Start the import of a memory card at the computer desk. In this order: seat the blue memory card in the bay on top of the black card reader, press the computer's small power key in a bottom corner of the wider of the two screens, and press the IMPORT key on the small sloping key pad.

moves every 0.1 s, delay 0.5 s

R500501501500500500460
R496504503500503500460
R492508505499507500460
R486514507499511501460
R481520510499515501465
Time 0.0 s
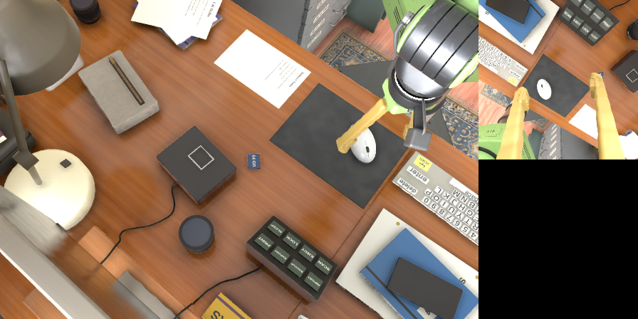C568 R559670328500600500401500484096e640540423

R478523511498518501500
R477523511498519501500
R478523511499519502500
R477524511499519502500
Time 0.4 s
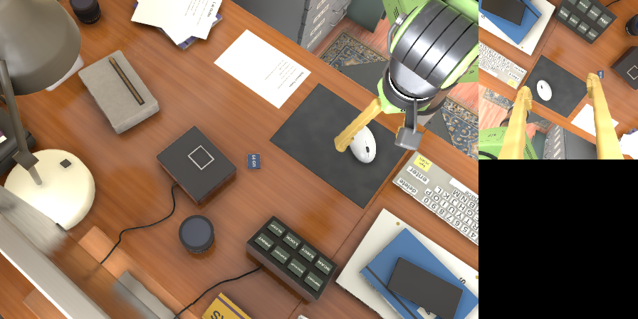C568 R557672329499600499400499491083e639540422

R478523511499519502500
R478523511499519501500
R478523511499519501500
R479523511499519501500
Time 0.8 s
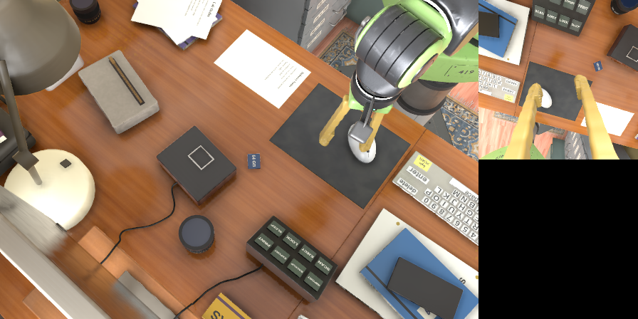C568 R548682333498600497402498518052e633541417

R481522510499519502500
R481521509498519502500
R482521509498519501500
R483521509499519501500
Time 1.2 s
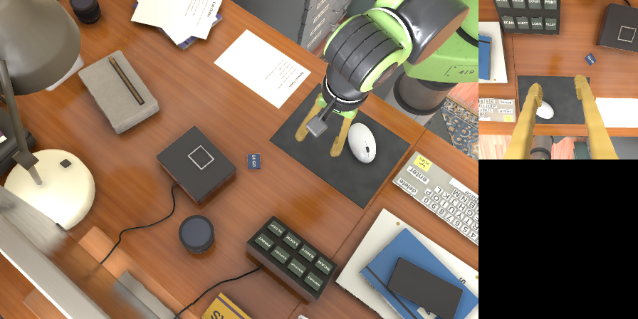C568 R537693338494600496413497548052e622543411

R482522508499519501500
R481525510499518502500
R480530511499518502500
R480533510499519501500
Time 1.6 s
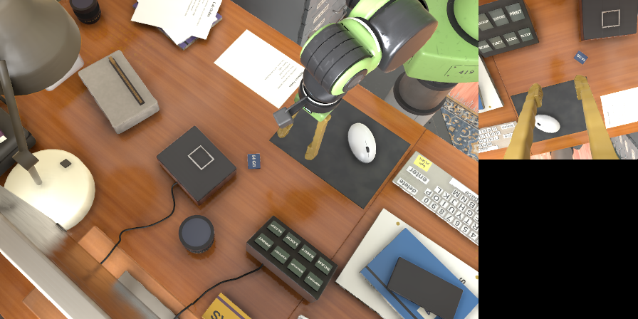C568 R530701342492600496428497569052e616546407

R482534509498519501500
R484533508498519501500
R487531507499519501500
R488530506499519501500
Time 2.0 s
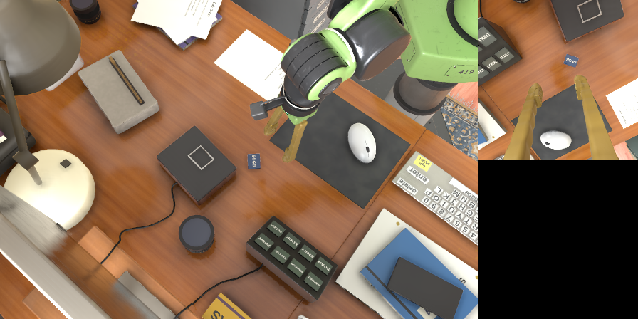C568 R521713346488599497453497588052e603551401

R491526506499516501500
R493519505499511501500
R495511503500506500500
R498505502500503500500
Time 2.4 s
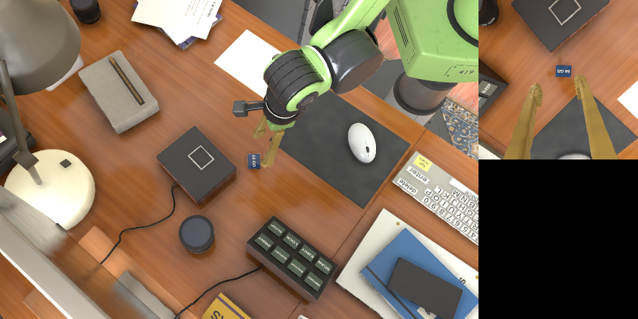C568 R515726349486599498476499597052e592557397

hold
hold
hold
hold
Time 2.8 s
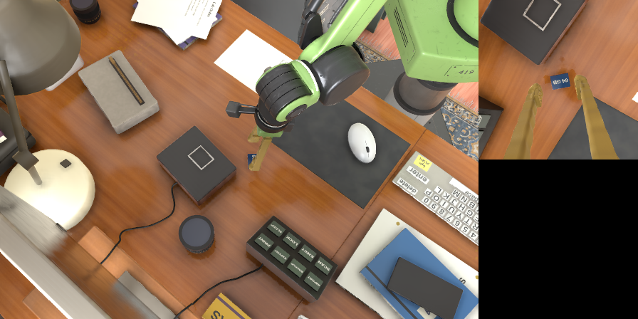C568 R511735350484599499497500600052e583564392

hold
hold
R500501502
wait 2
R499503500
R499512501500499500500
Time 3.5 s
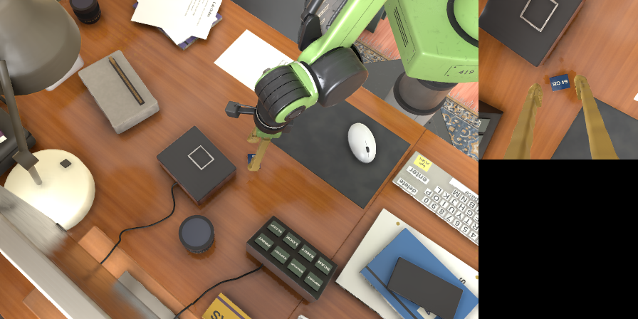C568 R511736351484599499499500600052e582565392

R498522501
R498524501500499500500
R498520501
R499516502
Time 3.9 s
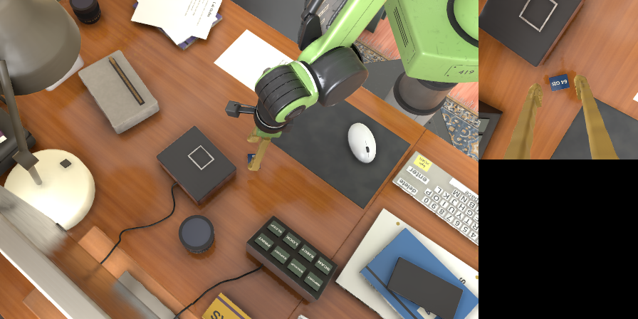C568 R511736351484599499499500600052e582565392

R500513501
R500508501
hold
R500504501500500499490
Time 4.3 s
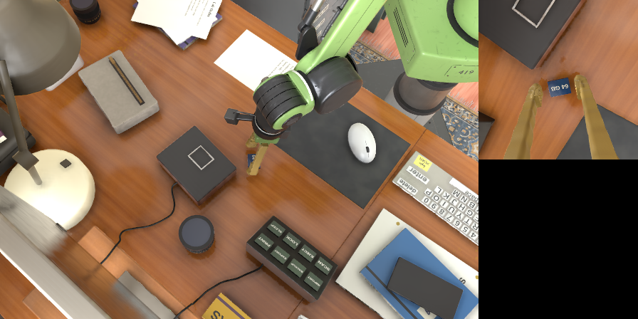C568 R510744351484599499497500600052e577570389

R500504501500500499490
R500504501500500500490
hold
R500505501500500500481
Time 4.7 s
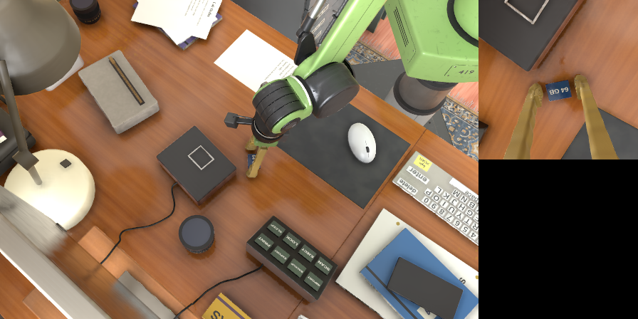C568 R510748351484599500497500600052e574573387

hold
R500505501
hold
hold
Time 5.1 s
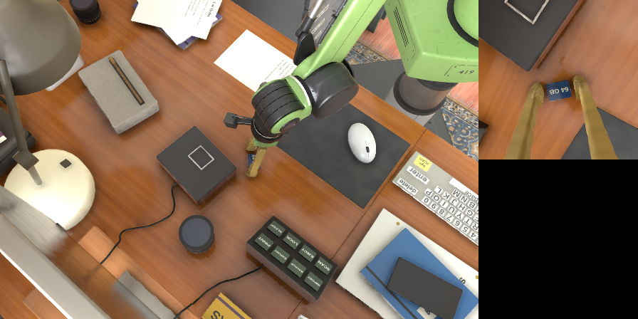C568 R510747351484599500497500600046e574573387

R500505502500500500493
R500505502500500500504
hold
hold
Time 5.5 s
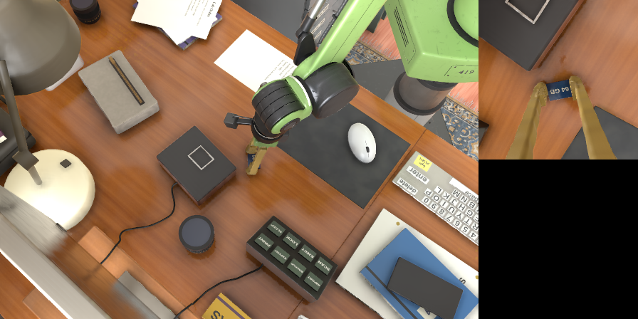C568 R510747351484599500497500600036e574573387

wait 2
R499496502500499500500
R498485501500496500500
R495474501500491500500
R490469500500486500500
R486470500500483500500
R484472500499482501500
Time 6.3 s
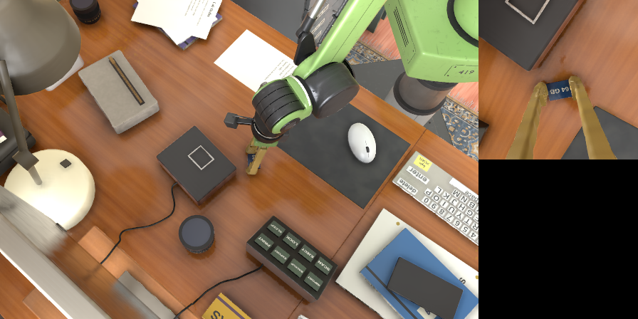C568 R510747351484599500497500600036e574573387

R480478500499482501500
R476485499500483500500
R471492498500483500500
R469496499500482501500
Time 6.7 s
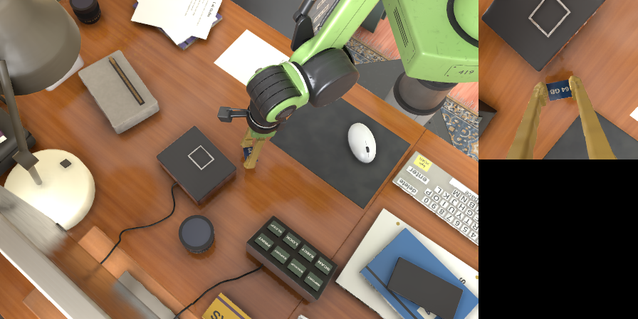C568 R507736351485599498481500598035e580567392

R470499500499482501500
R471501499499484500500
R473502499500489500500
R477504499500494501500
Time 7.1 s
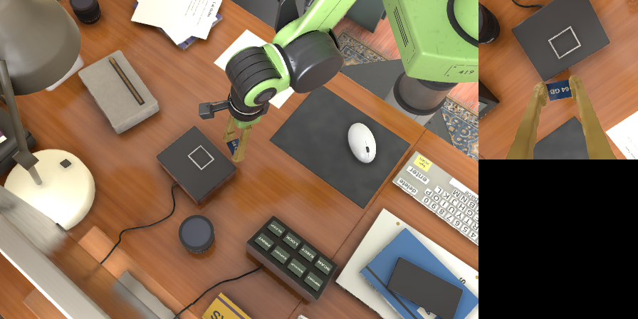C568 R498727350487599494456500590035e582563397

R485507500500497501500
R493509501
hold
hold
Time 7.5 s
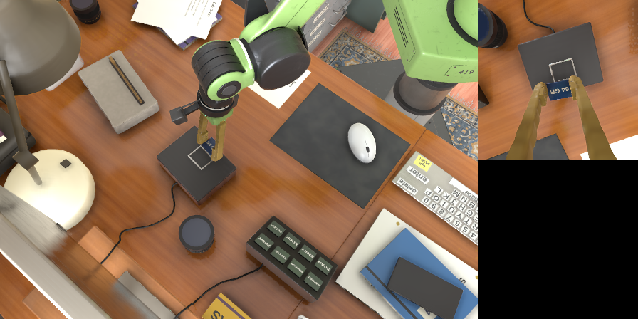C568 R484727349489599490434501575035e575568398

hold
R500509499
R500516497
R500517497
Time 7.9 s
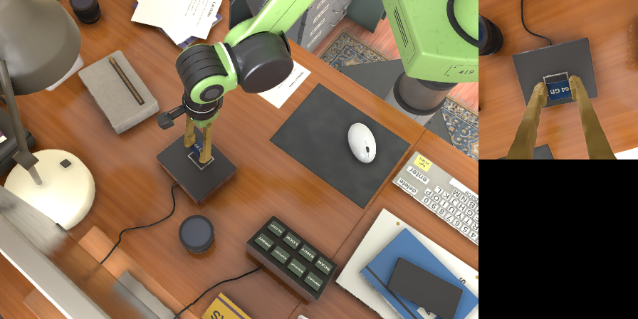C568 R480729349489599490432500574035e572570398

R500513499
R500510500
R500509501
R500506501
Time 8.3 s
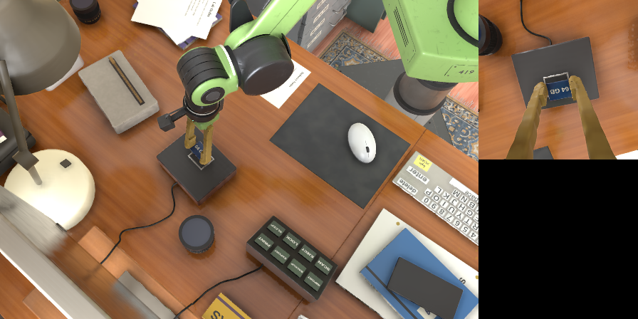C568 R480732348488599490432500574035e570572396

hold
hold
R500503501500499500510
R500503501500499500507
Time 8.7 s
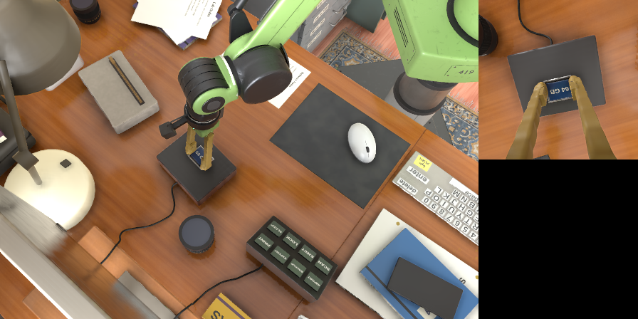C568 R480737347488599490432500574035e567575395

hold
hold
hold
hold
hold
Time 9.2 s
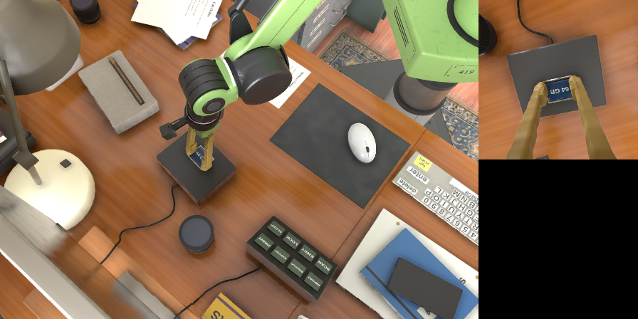C568 R480737347489599490432500573035e567575395

R499502501
R499499501
R500494501
R500493501
R501495501
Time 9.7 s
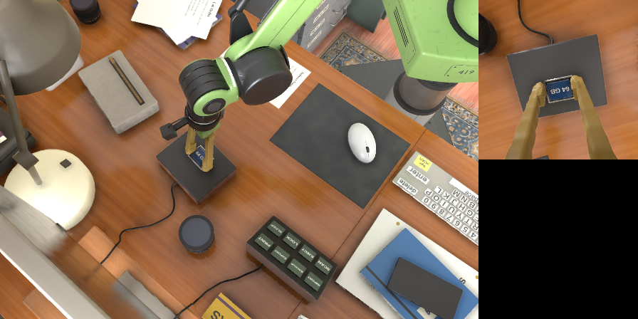C568 R480737347488599490432499573042e567575395

R501498501
R500499501
R499500501499500500460
R500501501499500500460
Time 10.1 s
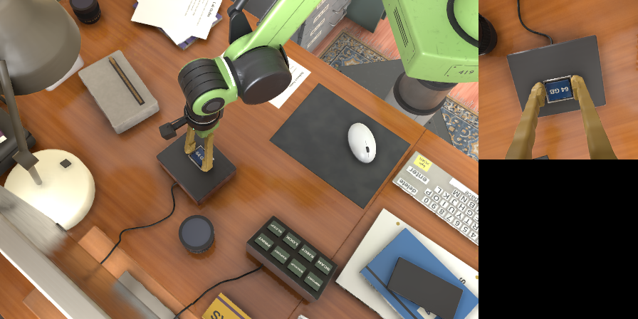C568 R480736348489599490432500573043e568574395

R500501501500500500460
R500501501
R500501501500500500463
hold
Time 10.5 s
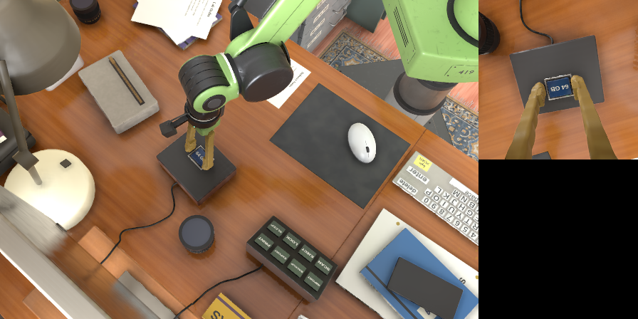C568 R480734348489599490432500573043e569573396

hold
hold
hold
hold
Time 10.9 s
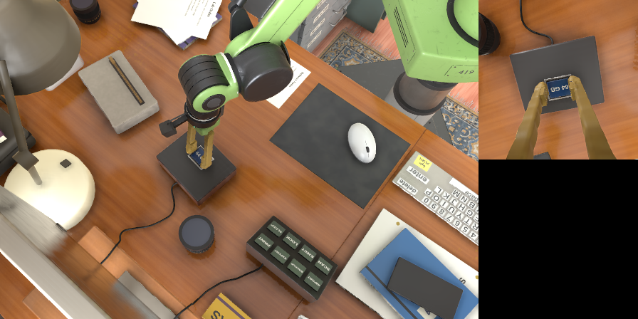C568 R480734348489599489432500573025e569573396

hold
R500504501
R500508501
R499510501
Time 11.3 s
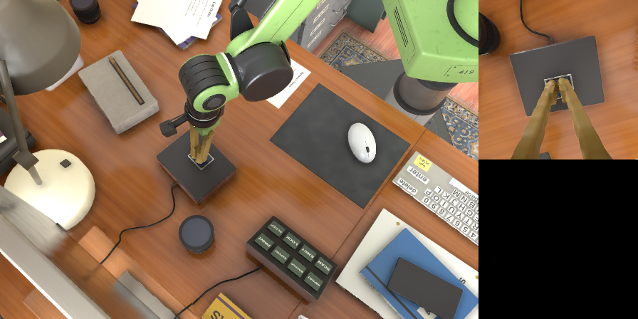C568 R480734348488599489432500573000e569573396

R499511501
R500511501
R500514501
R500515501
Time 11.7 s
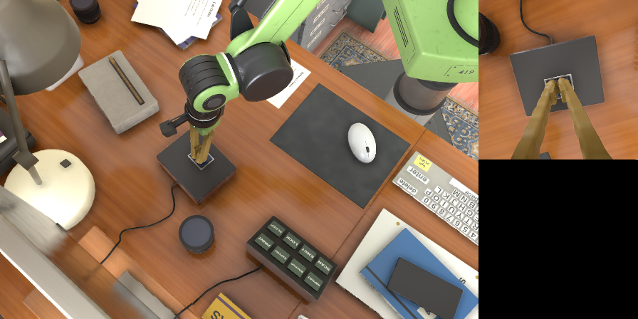C568 R480735348488599489432500573000e569574396

hold
hold
R500504501
R498492500
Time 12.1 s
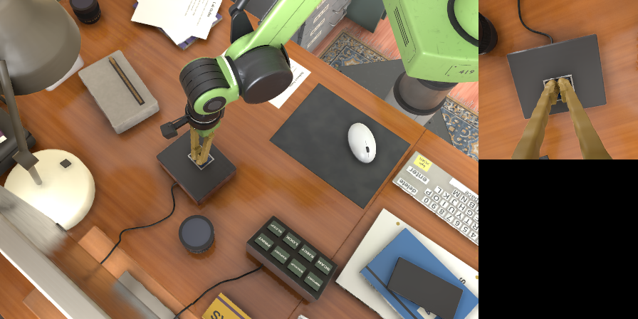C568 R480737348488599489432500573000e567575395

R490476495496499503500
R481463489492499507500
R473461485490498509500
R469463482489498511500
R468464480488497512500
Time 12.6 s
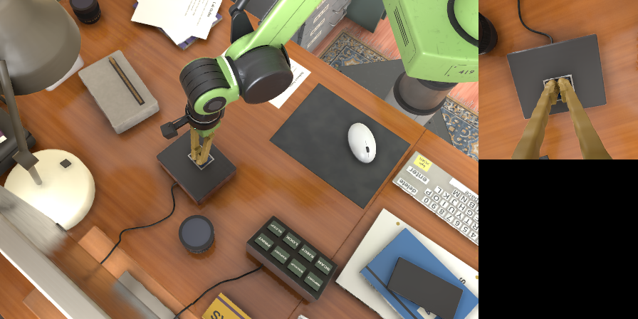C568 R480737348488599489432500573000e568575395

R468465480487497512500
R466469480487497512500
R464473479487497512500
R462477477487497512500
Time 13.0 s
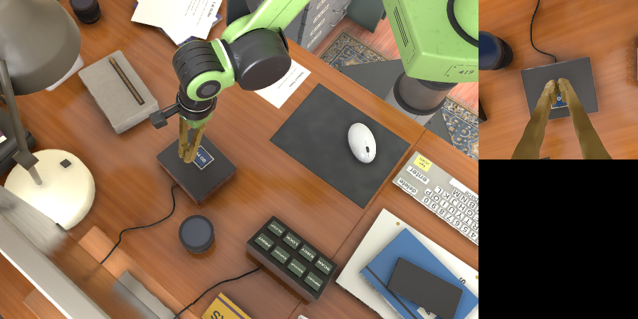C568 R473723343481596480430501572000e573569399

R458482476487498512500
R456490475488498511500
R457496475488498511500
R464500479490498510500
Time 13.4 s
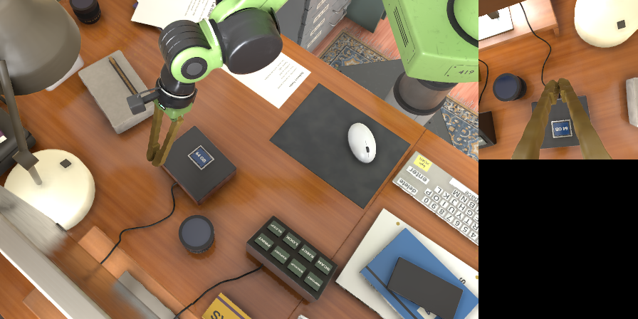C568 R459708334467587463427501568000e576566402

R473501485492498508500
R483503490
R490506493
R496504496
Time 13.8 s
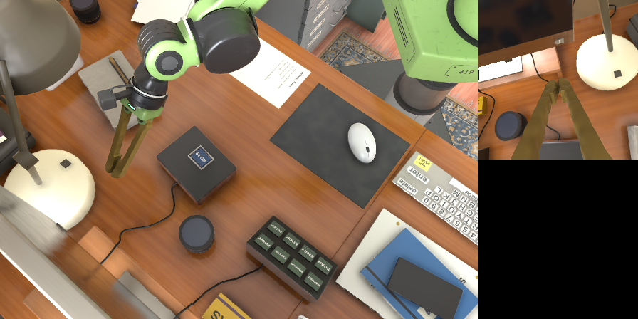C568 R441700324456573448424501566000e570571401

hold
hold
hold
R496509496
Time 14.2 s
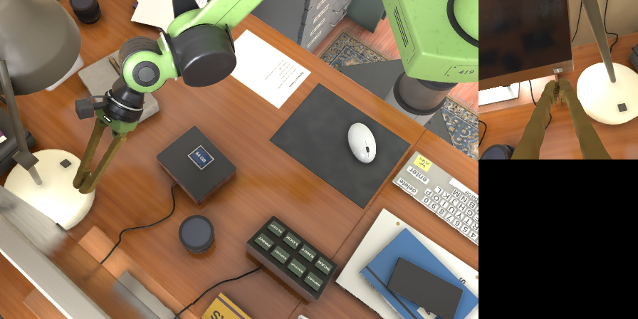C568 R429700316450562439423500563000e562579399

R492518491
R488527485499500500500
R487530482
R488525484
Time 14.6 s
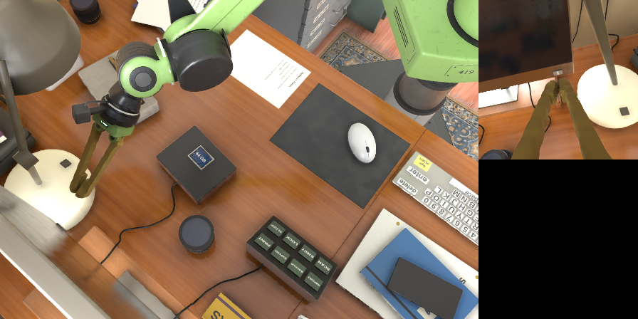C568 R428701315450562439423500564000e561580398

R490516489
R493507493
R493505493
R494502493
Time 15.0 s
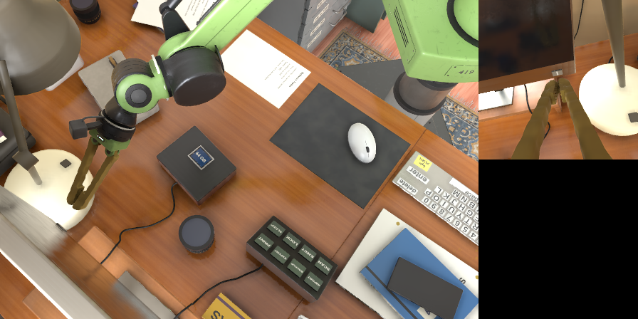C568 R424709310450561439423500564000e557586395

R494500495
R496501497
hold
hold
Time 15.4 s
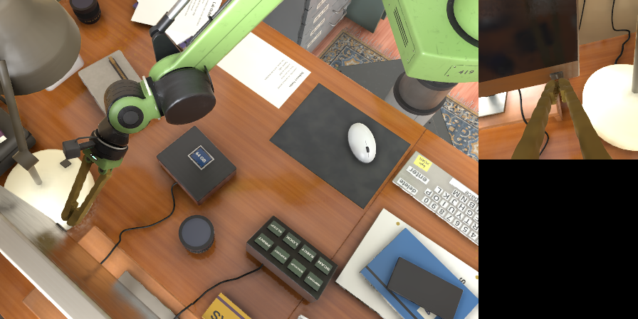C568 R420716305450561439423500563000e552594391

R497501498
hold
R497501498
hold
hold
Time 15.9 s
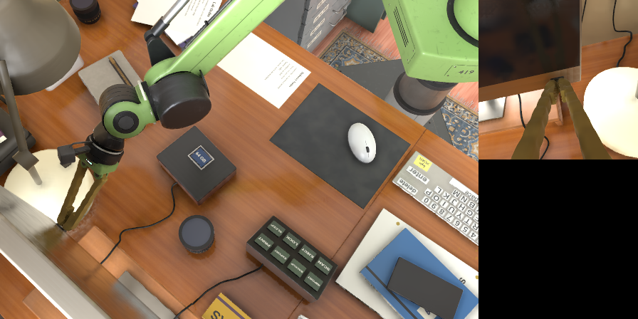C568 R419716303450562439423500563000e551595390

R506500506
R517498514501500500500
R533492518502500499500
R545487517503500497500
R552487513504500496500
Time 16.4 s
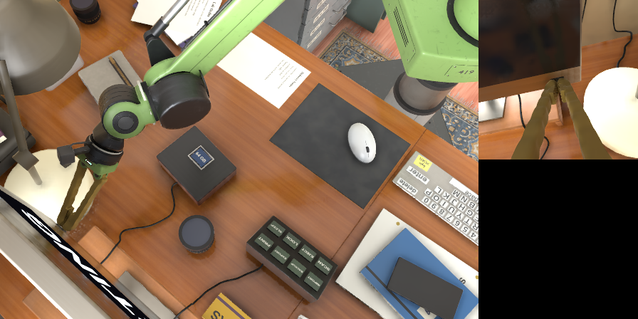C568 R418716303450562439423500563000e551596390

R553490508504500496500
R554494501504500497500
R555498496504499497500
R554501490504499496500
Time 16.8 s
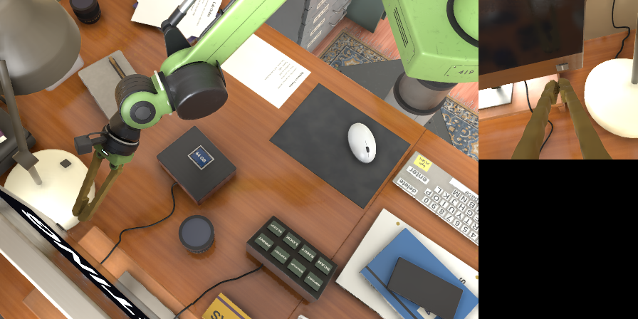C568 R429713308451563440423500564000e555589392

R553503488504499496500
R553504487504499496500
R553504487504500496500
R553504487504500496500
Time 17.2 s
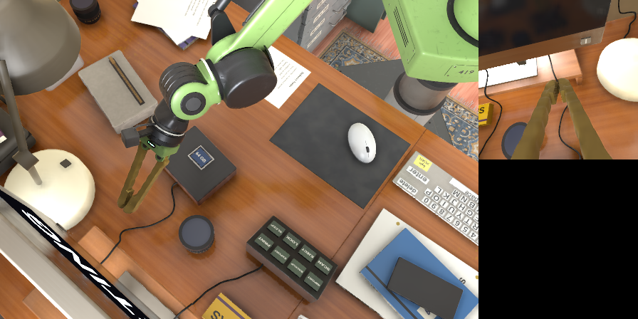C568 R455709309454569444423499564000e571572393

R553503486504499496500
R553503487504499496500
R553504487503500497500
R553504487503500497500
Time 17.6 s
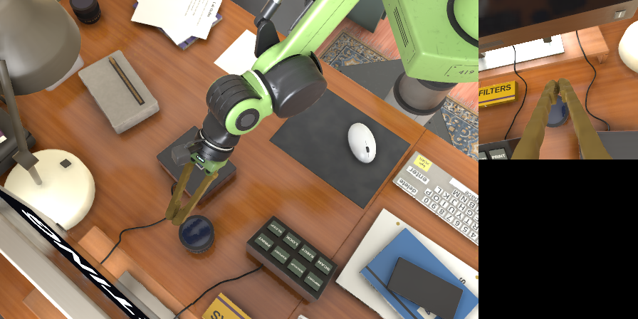C568 R478710304457574448423500563000e582565390

R553504487504499496500
R553503487504499496500
R553503487504499496500
R553503487503499496500
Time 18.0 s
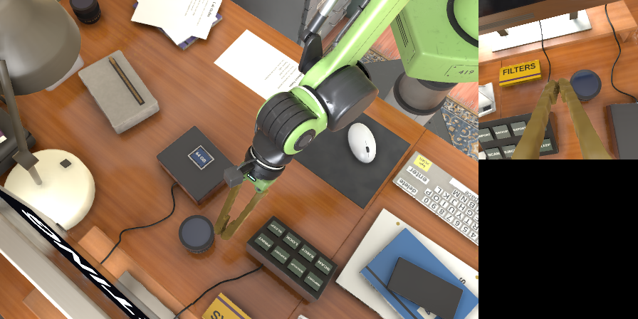C568 R498711298461579452423499563000e590561388

R551504487503499496500
R542503489503500497500
R531502492502500498500
R520501495
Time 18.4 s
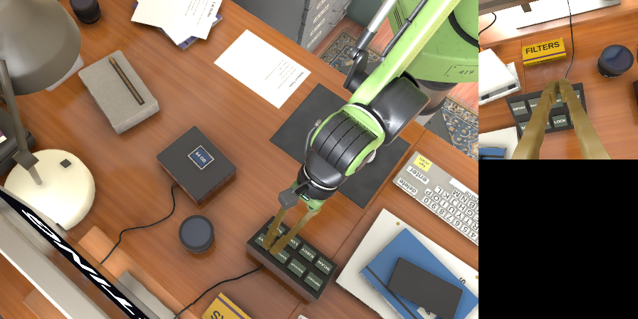C568 R524713291465583457422499563000e604557384

R513501497
R507501499
hold
hold
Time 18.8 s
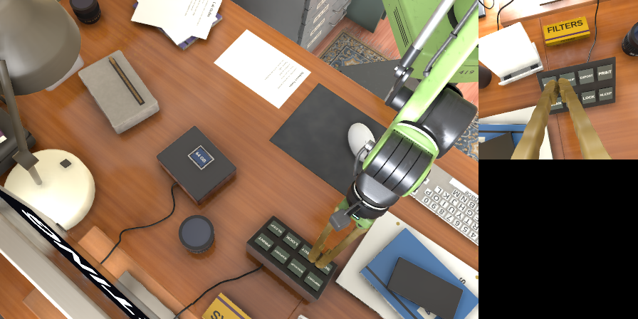C568 R541714287467586461422499563000e610555382

hold
R497510499500500499500
R495521496
R492530493
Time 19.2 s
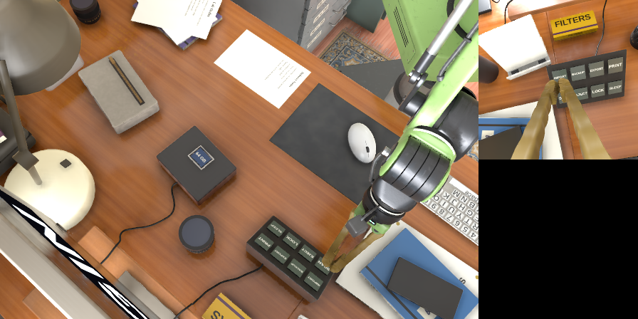C568 R547714285468586461422500563000e613554382

R492531493
R493525494
R495517496
R497511497
R496509497
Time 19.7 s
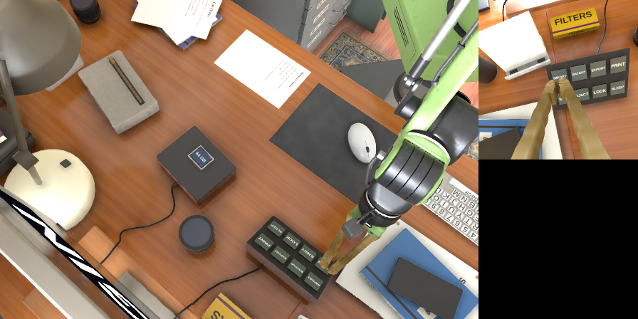C568 R545718284469586461422500563000e610557378

R496509497
R497508498
hold
R498506499
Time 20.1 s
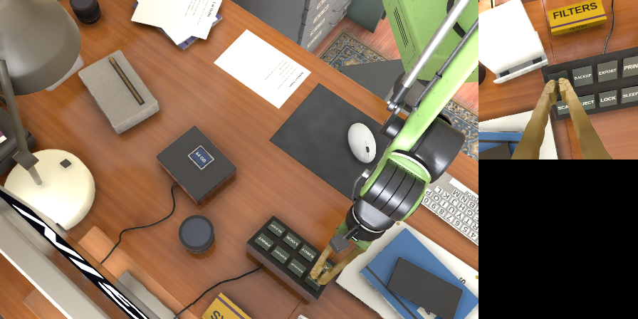C568 R543729281469586461422500563000e603565368

hold
hold
R501498503
R505488508501500499540
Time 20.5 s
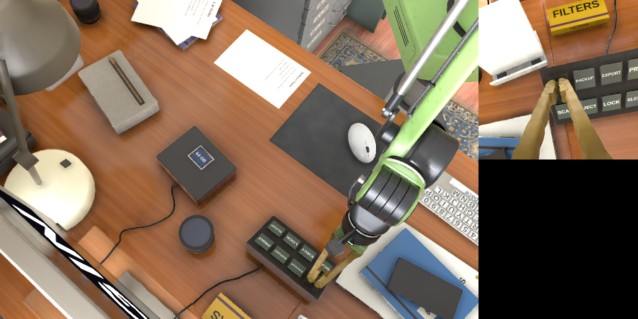C568 R542731280469586460422500563000e602567367

R509475513500499500540
R512464518500499500540
R513461519500500500540
R512463517500500500540
R510471513500500500540
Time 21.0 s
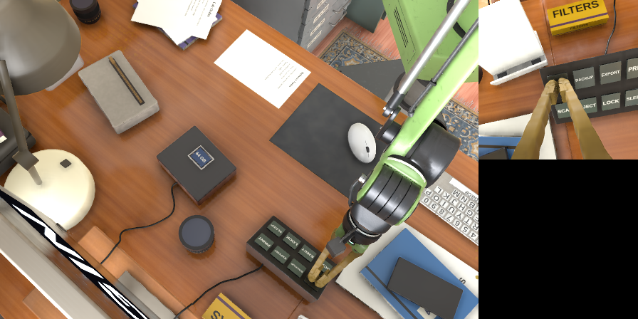C568 R543729281469587461422500563000e604565369

R506480509499500500540
R502491504499500500540
R500497503500500500540
R499501501500500500540
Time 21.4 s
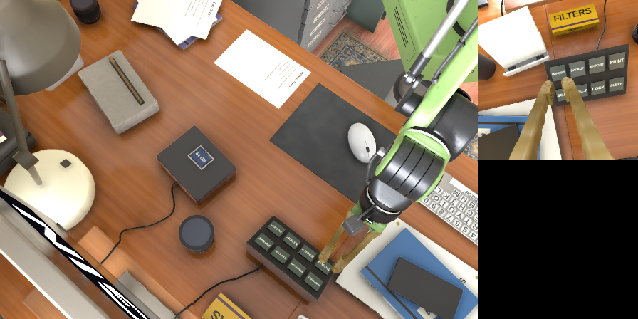C568 R548713288469587461422500562021e614553384

R500501501500500500539
hold
hold
hold
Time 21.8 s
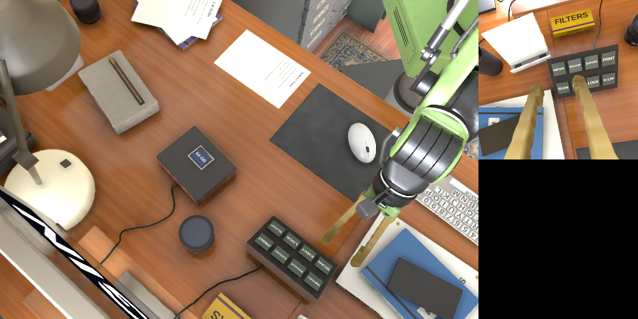C568 R550708290469587461422501562052e618550389

hold
hold
hold
hold
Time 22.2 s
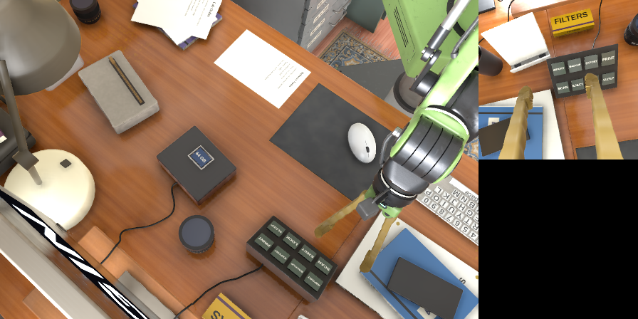C568 R550708290469587461422500562088e618550389

hold
hold
hold
hold
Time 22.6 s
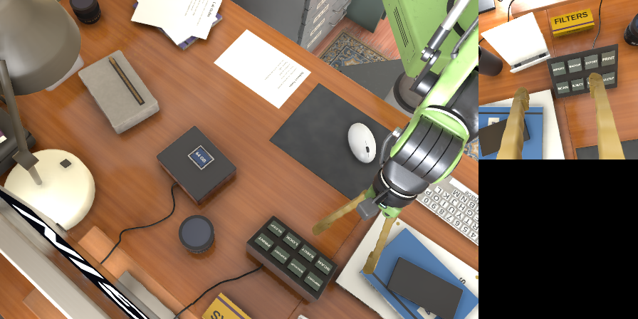C568 R550708290469587461422500562096e618550389

hold
hold
hold
hold
